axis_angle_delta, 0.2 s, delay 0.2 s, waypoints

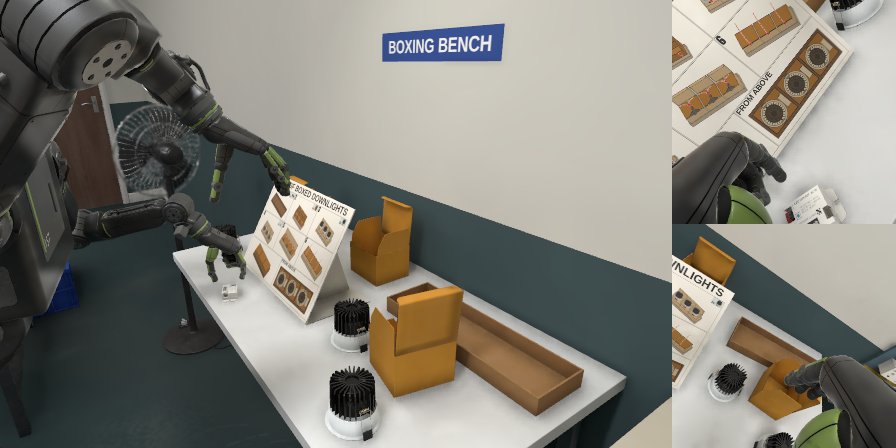R 422 -57 389, 0 0 -100, 100 0 0, 96, tips 15 -12 123, 21 106 124, 4 106 125, -13 107 122, -28 104 102. L 400 298 59, -1 0 -100, -98 21 1, 36, tips 15 -12 124, 15 -82 125, 7 -44 74, -10 -40 66, -21 -39 59. Base. Camera 300 -825 613, 32 88 -36, 93 -36 -3

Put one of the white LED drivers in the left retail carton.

right position: 0.0 0.0 -0.1
left position: -0.1 0.1 -3.9; rotation: 0.37 -0.62 0.69 0.1; gripper: 3.6; thumb: 0.0 0.0 0.0; index: 0.0 0.0 0.0; middle: 0.0 0.0 0.0; ring: 0.0 0.0 0.0; little: -0.1 0.0 0.0
